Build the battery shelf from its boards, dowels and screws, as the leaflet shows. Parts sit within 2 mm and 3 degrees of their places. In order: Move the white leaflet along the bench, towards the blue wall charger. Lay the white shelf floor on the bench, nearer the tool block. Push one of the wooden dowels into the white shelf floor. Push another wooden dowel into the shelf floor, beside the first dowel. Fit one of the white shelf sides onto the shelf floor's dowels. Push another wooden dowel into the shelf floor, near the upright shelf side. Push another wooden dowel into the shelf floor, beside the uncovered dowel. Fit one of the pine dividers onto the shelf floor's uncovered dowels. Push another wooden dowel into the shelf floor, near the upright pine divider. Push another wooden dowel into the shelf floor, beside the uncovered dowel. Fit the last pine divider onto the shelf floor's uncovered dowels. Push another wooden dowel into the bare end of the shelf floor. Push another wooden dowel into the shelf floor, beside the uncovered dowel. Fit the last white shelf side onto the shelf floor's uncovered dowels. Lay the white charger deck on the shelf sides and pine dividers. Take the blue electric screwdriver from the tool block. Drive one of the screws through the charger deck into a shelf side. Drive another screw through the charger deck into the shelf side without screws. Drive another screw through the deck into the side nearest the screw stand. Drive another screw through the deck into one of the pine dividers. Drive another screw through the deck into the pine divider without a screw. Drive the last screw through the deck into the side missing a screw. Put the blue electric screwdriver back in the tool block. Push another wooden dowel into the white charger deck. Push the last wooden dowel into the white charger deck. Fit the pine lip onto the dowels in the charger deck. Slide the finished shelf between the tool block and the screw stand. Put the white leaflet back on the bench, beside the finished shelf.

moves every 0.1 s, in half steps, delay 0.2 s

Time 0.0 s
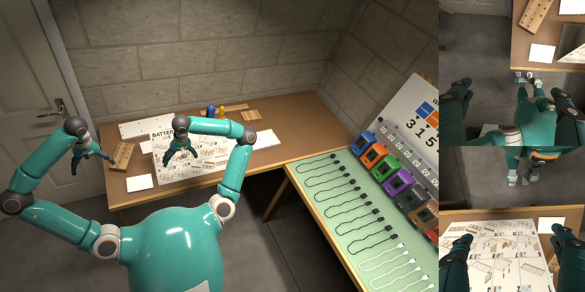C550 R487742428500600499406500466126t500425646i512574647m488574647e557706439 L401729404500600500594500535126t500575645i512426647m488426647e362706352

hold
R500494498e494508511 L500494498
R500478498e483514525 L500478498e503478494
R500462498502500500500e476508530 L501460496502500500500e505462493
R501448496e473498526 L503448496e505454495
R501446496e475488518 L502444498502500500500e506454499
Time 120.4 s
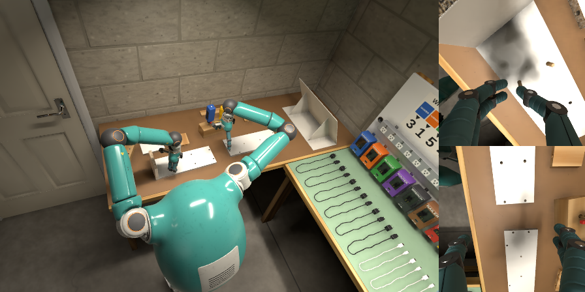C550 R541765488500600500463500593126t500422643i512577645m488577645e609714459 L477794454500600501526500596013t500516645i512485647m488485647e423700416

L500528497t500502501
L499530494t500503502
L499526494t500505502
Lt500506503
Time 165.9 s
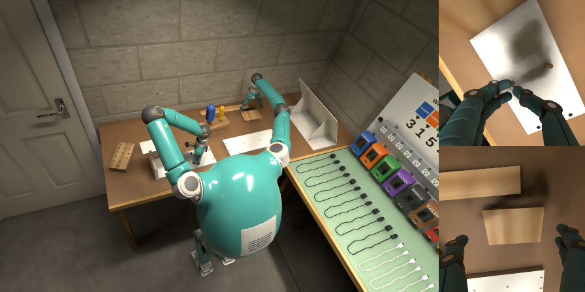C550 R595791581504599490596499529126t500419642i512580643m488580644e621736518 L506797468491599494517507598000t500509645i512491647m488493646e456695449

L500506500t500499500i500502499
Li500501500
Lt500501500i500499500m500499500
Lt500502500i500498500m500497500
Lt500504500i500496500m500496500
Lt500505500i500495500m500495500
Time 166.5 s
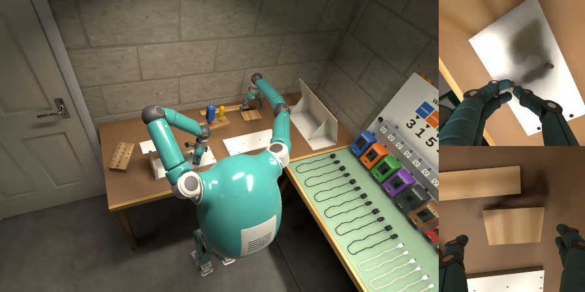C550 R595791581504599490596499529126t500419642i512580643m488580644e621736518 L506798468491599494517507598001t500510645i512490647m488493646e456695449

Lm500494500
Lt500503500
Lm500497501
hold
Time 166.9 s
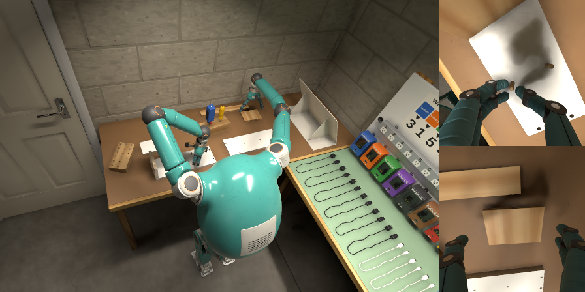C550 R595791581504599490596499529126t500419642i512580643m488580644e621736518 L506798468491599494517507598012t500515646i512485647m488487646e456696450

L500498500
L500484500
L498470499501500498500
L493472489504500493500
L487482479507500488500
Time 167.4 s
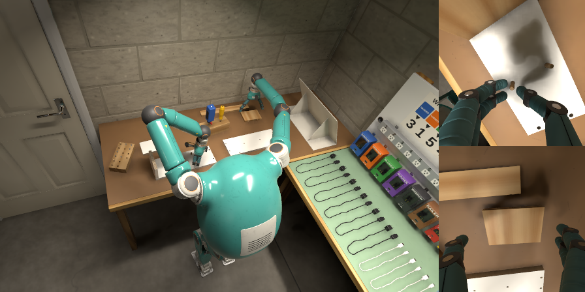C550 R595791581504599490596499529126t500419642i512580643m488580644e621736518 L506796468491599494517507598013t500516646i512485647m488485647e455694448

L487496479508500486500
L492508486505500491500e477498480
L497516494502500497500
L500518500
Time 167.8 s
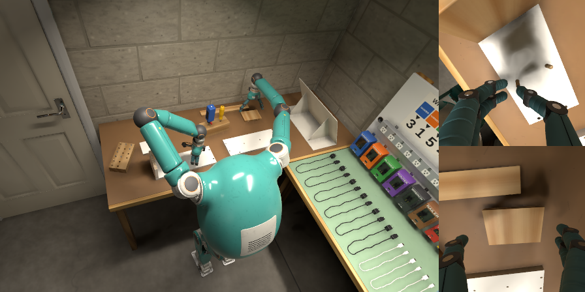C550 R595791581504599490596499529126t500419642i512580643m488580644e621737518 L504793465499600499517501599013t500516646i512485647m488485647e447693441

L499520497
L499524497t500502501
L500528496
L500530496t500503502
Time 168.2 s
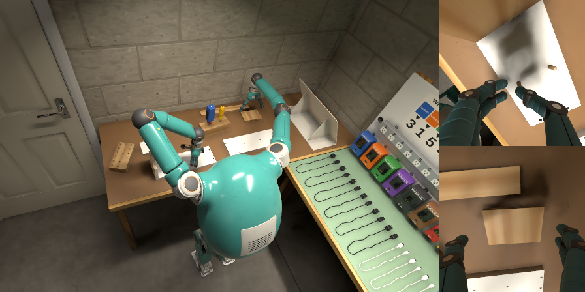C550 R595791581504599490596499529126t500419642i512580643m488580644e621737518 L504795465500600501517499599012t500514644i512485647m488485647e448694442

Lt500505503
hold
L499524490t500508505
hold
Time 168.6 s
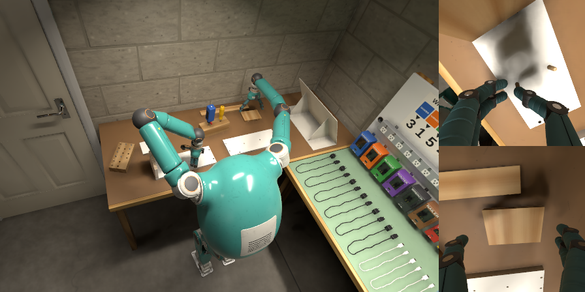C550 R595791581504599490596499529126t500419642i512580643m488580644e621737518 L504796466500600502517498599009t500512642i512485647m488485647e448694442

R499500502 Lt500509506
R499512509501500498500 Lt500510506
R498524515 Lt500511506
R497532512499500502500 Lt500512506
R499534506500500504500 Lt500512506
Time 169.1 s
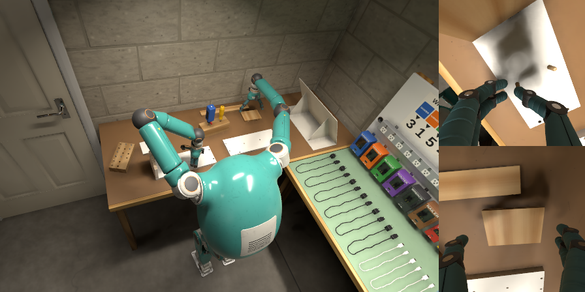C550 R595793582505599491596498529126t500419642i512580643m488580644e619738519 L504796465500600503517497599010t500512644i512485647m488485647e448694442

R501534503500500504500 Lt500513506
R499534502500502504500 Lt500514506
R499532502500502504500 Lt500514506
R499526502500500504500 Lt500515506
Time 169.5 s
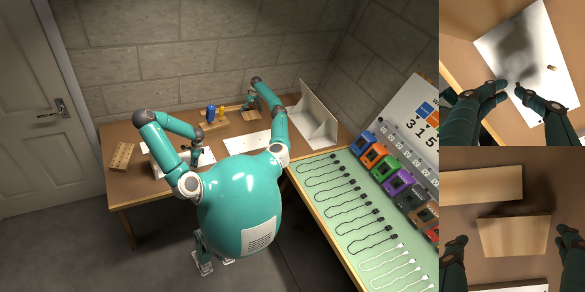C550 R595801583502599490596501529126t500419642i512580643m488580644e618742519 L504796465500600503517497599011t500513644i512485647m488485647e448694442

R501514503
R499504502 Lt500516506
Rt500504502i500496502m500494503
Rt500512504i500488504m500486503 Lt500516506
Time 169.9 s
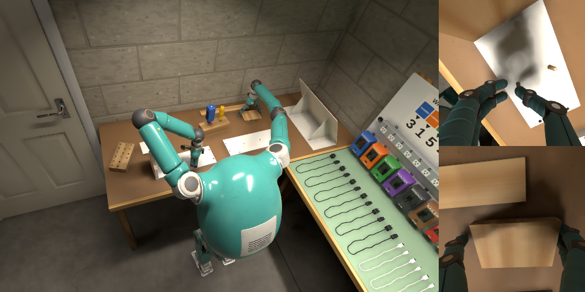C550 R594805583500599490596503529126t500419642i512581643m488580644e618744519 L504796465500600503517497599011t500514645i512485647m488485647e448694442

Rm500489503
Rm500501500 Lt500517505
Rt500500501i500491502
R499506502t500492497i500483502
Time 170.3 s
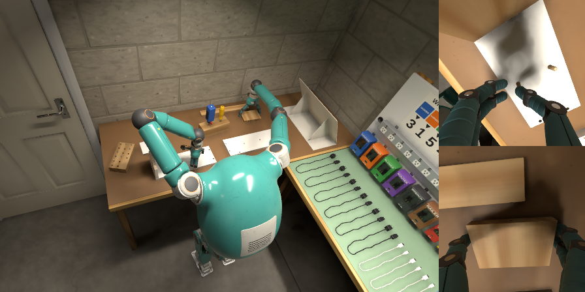C550 R595805583500600490596502529126t500426645i512576644m488572646e618744519 L504796465500600503517497599012t500514645i512485647m488485647e448694442

Rt500492497i500483502
Ri500482503
Ri500481503 L499528497
Rt500515506i500488504m500491504
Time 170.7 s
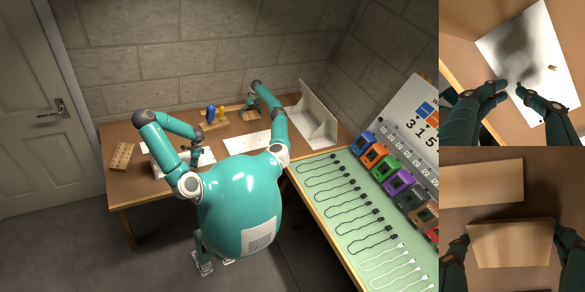C550 R595804583501600491596502528126t500421643i512571644m488578645e618743519 L504796465500600503517497599012t500515645i512485647m488485647e447694442

Rt500525508i500482505m500484506
Rt500532508i500476505m500478507 Lt500515505
Rt500526505i500471504m500483504 L499524497
Ri500470504 L499504497
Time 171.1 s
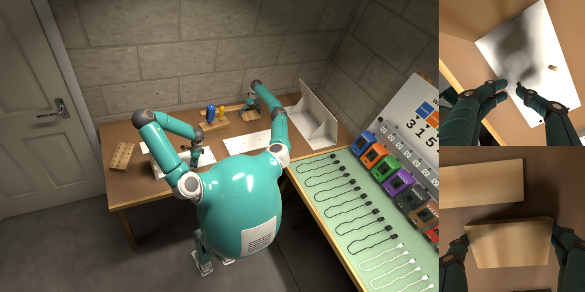C550 R594804583501600491596502529126t500427645i512569645m488571648e618743519 L504796465500600503517497599013t500515645i512485647m488485647e447694442

Ri500469504 L497478498
Ri500472504 L487444502t500511503
L475414499t500493498e472460436
Ri500470504 L464404495t500488497e467460421
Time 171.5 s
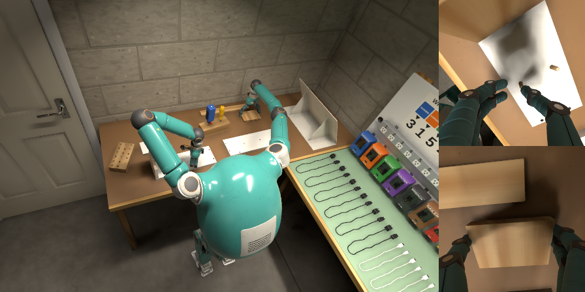C550 R595804583501600491596501528125t500427645i512569645m488570648e619743519 L503792464500600501517499599026t500528649i512485647m488485647e445691438

L453410494t500489497e464474419
L433430492t500494498e454494416
L415452488e447512412
L406470487e450520414
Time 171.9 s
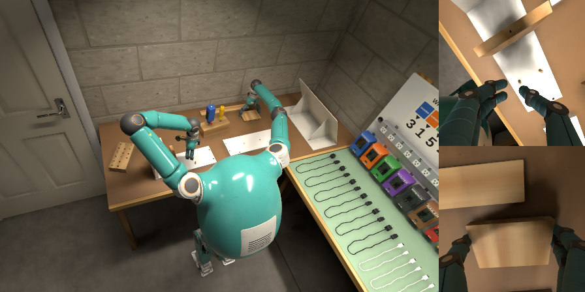C550 R595804583501600491596502528125t500427645i512569645m488570648e619743519 L494772463500600500517500599016t500518647i512485647m488485647e437686420

L410478488
L432484491
L456492496
L479496500
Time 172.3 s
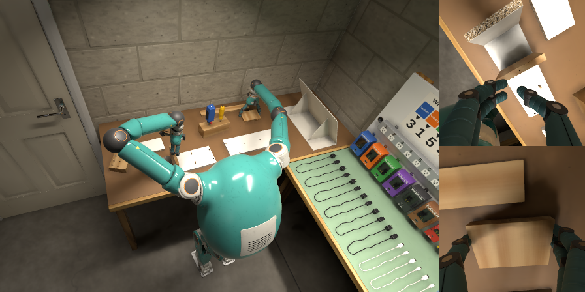C550 R595804583501600491596502528125t500427645i512569645m488570648e619743519 L475766459501600500517500599014t500517646i512485647m488485647e428691403

L493500500
Rt500523505i500469504m500484504
hold
hold
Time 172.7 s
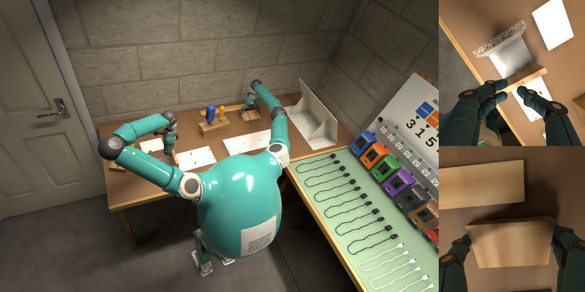C550 R595804583501600491596502528125t500427645i512569645m488570648e619743519 L471765459500600500517500599014t500517646i512485647m488485647e427692401

hold
L501502503
L502502504
hold
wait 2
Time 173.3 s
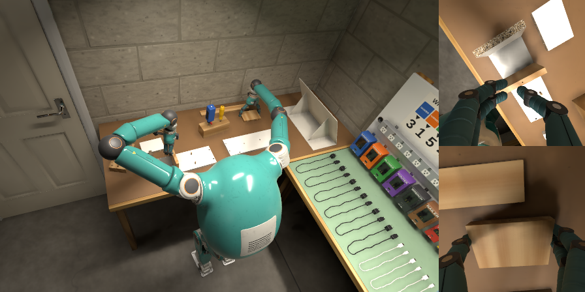C550 R595804583501600491596502528125t500427645i512569645m488570648e619743519 L471765459500600500517500599014t500517646i512485647m488485647e427692401

R498486499 L499502502
R498464499
R499442502498498503500e499466502
R499432497497492501500e497460501
R495422485497476501500
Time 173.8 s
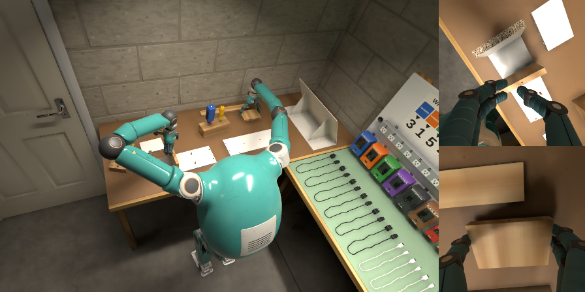C550 R594801583500600490596502529125t500426645i512568645m488569648e619742519 L471765459500600500517500599014t500517646i512485647m488485647e427692401

R486422469499460502500
R477440448503456502500
R469460429505458503500
R467472421508458509500
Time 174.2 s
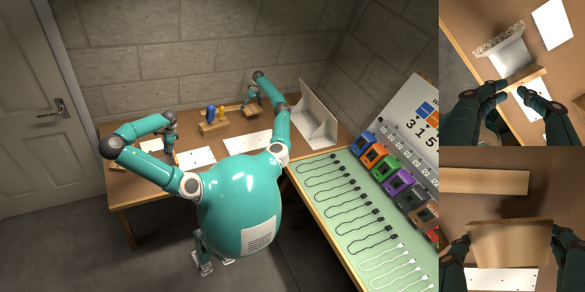C550 R592783579501600490587504549125t500426645i512567645m488569648e626732517 L471765459500600500517500599014t500517646i512485647m488485647e427692401

R465472420518458517500
R465472417521460524500
R465472417519460527500
R464472419517460531500e570468446
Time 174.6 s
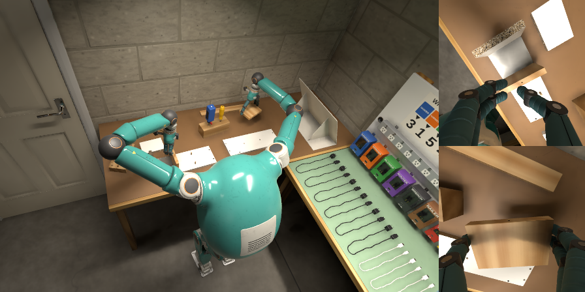C550 R585776562495600502568502574125t500426645i512567645m488569648e643729509 L471765459500600500517500599014t500517646i512485647m488485647e427692401

R462472422516460532500
R459476423515458534500
R458484425512458535500
R455490426509460537500
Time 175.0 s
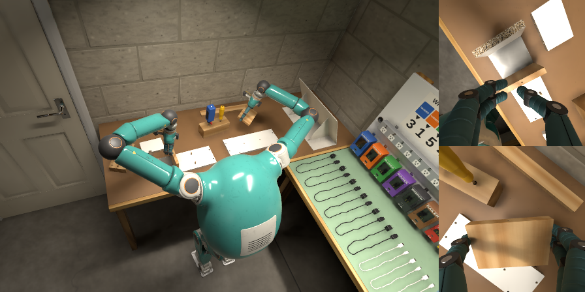C550 R578771547475596511546502589125t500426645i512567645m488569648e654724500 L471765459500600500517500599014t500517646i512485647m488485647e427692401

R451496428506460538500
R447504428506458538500t500523506
R445510431503460539500
R442512437500460537500
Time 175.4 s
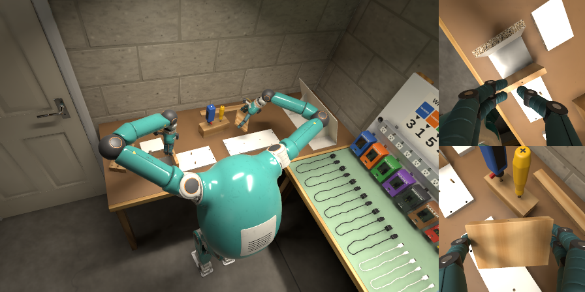C550 R566768528446584505512502599125t500426645i512567645m488569648e664718489 L471765459500600500517500599014t500517646i512485647m488485647e427692401

R440512440497460537500
R436514442492460537500
R433516443491460536500
R429516443491466536500e471578543
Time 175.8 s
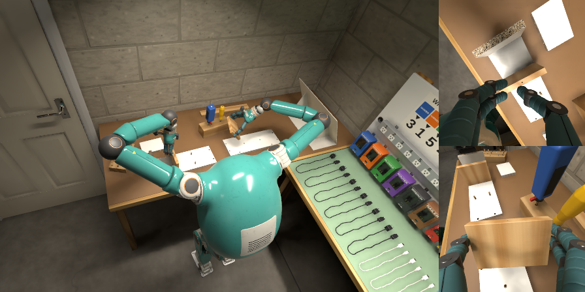C550 R553770513427566485481502598125t500425644i512566646m488568648e663725492 L471765459500600500517500599014t500517646i512485647m488485647e427692401

R422516439488476537500
R418516439485488538500 L510498506500510500500
R414518437482496538500 L526496515500524500500
R413518438484500539500 L542494527500538500500
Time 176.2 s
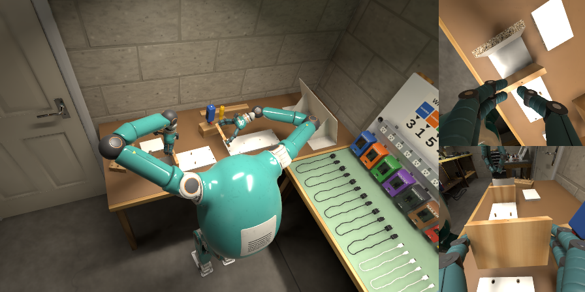C550 R537773500417543463459501591125t500425644i512566646m488568648e655744500 L471765459500600500518500598014t500517646i512485647m488485647e427691402

R412516440485502538500e442616508 L555492536500550500500
R410514444488502528500e430588513 L560490539500556500500e535480564
R411514446e421548526 L561490538501558498500e536484562
R428510456498500503500e429514531 L551492532501548498500
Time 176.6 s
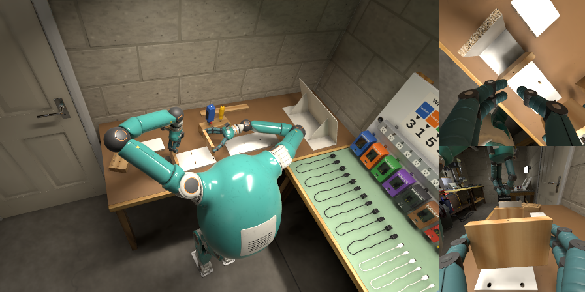C550 R518776487410513459459501591125t500425644i512566646m488568648e643767503 L481763466500600500547501588014t500517646i512485647m488485647e433688414

R451508469e448498526 L536496521500534500500
R474504485e472494516 L521496512500518500500
R490500494e489494507 L509498505
Re499496502
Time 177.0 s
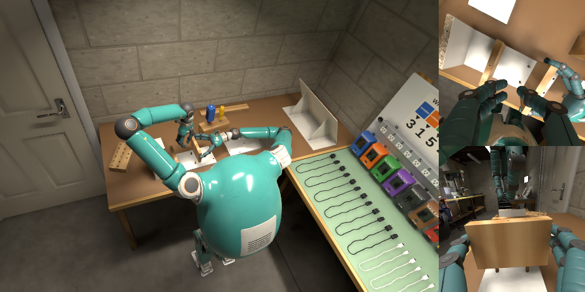C550 R504778479409509459459501591125t500425644i512566646m488568648e631769508 L491762472500600500572501569014t500517646i512485647m488485647e438687423

L500500500
hold
hold
hold
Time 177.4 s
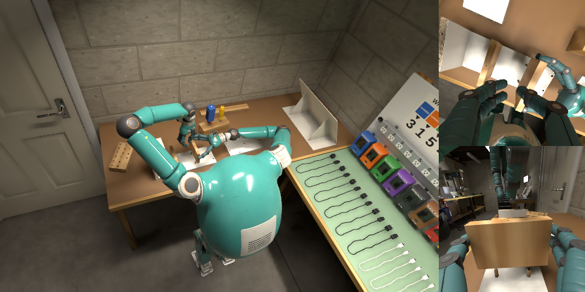C550 R503778478409510459459501591125t500425644i512566646m488568648e631769509 L491762472500600500573500568014t500517646i512485647m488485647e438687423

hold
hold
L498498499
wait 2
L501500498
R500508500499502502500
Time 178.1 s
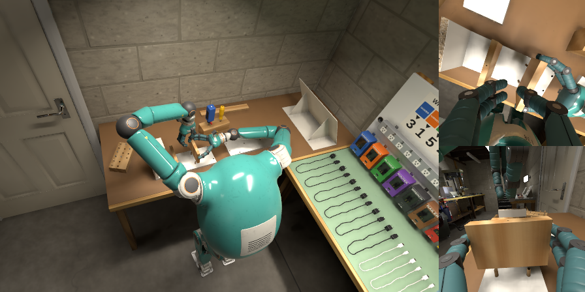C550 R503778478409510459459501591125t500425644i512566646m488568648e631769509 L491761472500600500573500568014t500517646i512485647m488485647e438687423

R501518498495504504500 L500500500
R499522497494504506500
R499520497495504504500 L502502501
R498516499 L507510504
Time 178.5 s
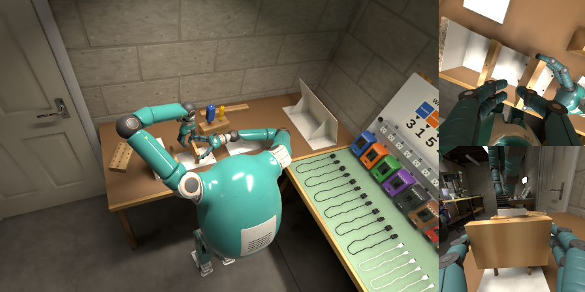C550 R503780478408507461461502592125t500425644i512566646m488568648e631772507 L491761472500600500573500568014t500517646i512485647m488485647e438687423

R498512499499500502500 L513520505
R500508500 L517526507
R500508500 L517528507
R500508500 L517526507
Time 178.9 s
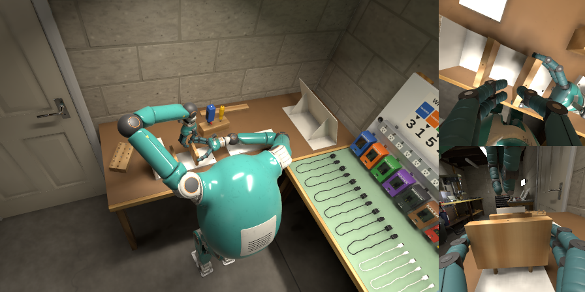C550 R503784478408505462462503592125t500425644i512566646m488568648e631779503 L494765473500600500573500568014t500517646i512485647m488485647e439687426

R500508500 L514522504
L508514502
hold
L500500500
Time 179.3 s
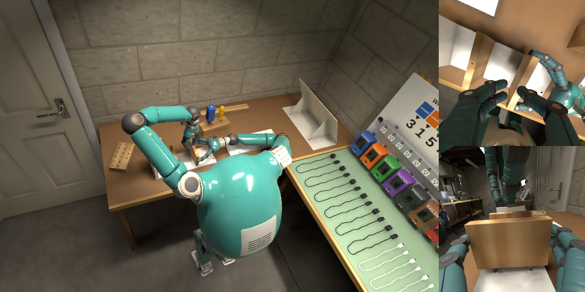C550 R503784478408504462462503592125t500425644i512566646m488568648e631780502 L496770474500600500573500568014t500517646i512485647m488485647e441689430

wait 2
L500510500
L502520501
R500506500 L502522501
R501506503 L499518502
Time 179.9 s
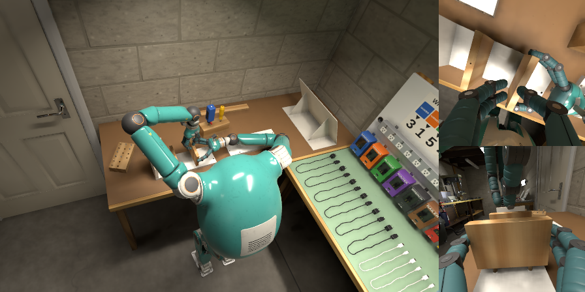C550 R503784478408504462462503592125t500425644i512566646m488568648e631780502 L497771474500600500573500568014t500517646i512485647m488485647e441690431

L499516502
R499504502 L500514500
Rt500524506m500488503 L498516499e502500504
Rt500518505i500479503m500491502 L498518499t500501500
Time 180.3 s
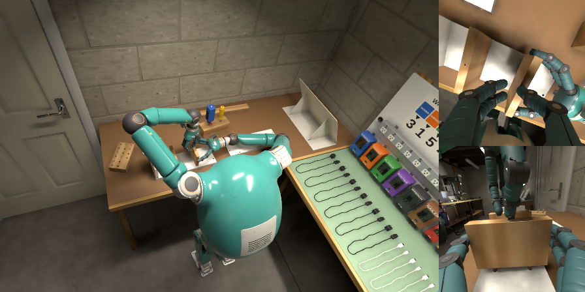C550 R503785478408505462462503592125t500424644i512566646m488568649e631780502 L497774474500600500573500568013t500516645i512485647m488485647e441691432

Rt500506502i500493502m500497501 L497518498
Rt500499500i500501500m500501500
Rt500498500i500502500m500502500 Lt500503503
Rt500497500i500503500m500503499 Lt500504503
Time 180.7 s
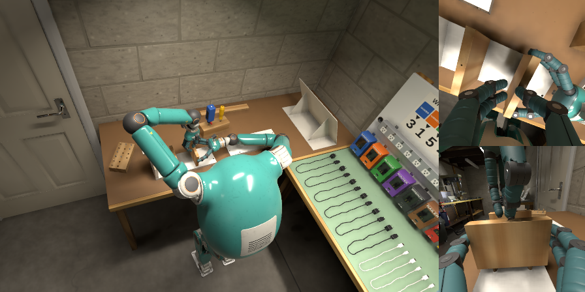C550 R503785478408505462462503592126t500424644i512567646m488568648e631780502 L497775475501600501573499568012t500514644i512485647m488485647e441690432

Rt500497499i500504500m500504498
R499500502t500496498i500511498m500508496 Lt500505503
Rt500499499i500509498m500506497
Rt500501500i500506499 Lt500506504
Ri500501500m500502499
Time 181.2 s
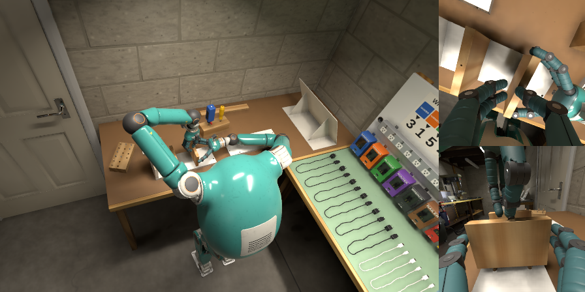C550 R503785479408505462462503592126t500419642i512575645m488574646e631780502 L497775475501600501573499568011t500514644i512485647m488485647e441690432

R498498499t500502501 Lt500507504
R498482499505500499500 Lt500507503
R498462499513500498500m500501500
R499450497517498498500 Lt500507503
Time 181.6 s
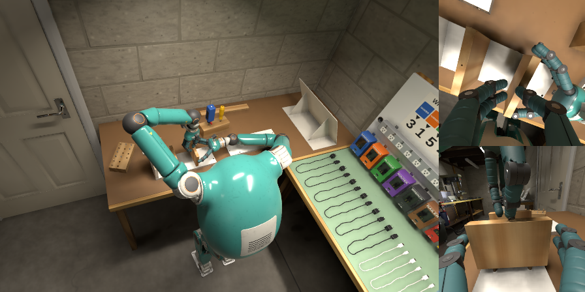C550 R503784478408506462462502592126t500420643i512579644m488577645e631778503 L497775475501600501573499568012t500514645i512485647m488485647e441690432

R499448495518498497500 Lt500508503
R498456496514498496500
R498468499510498499500
R500486500
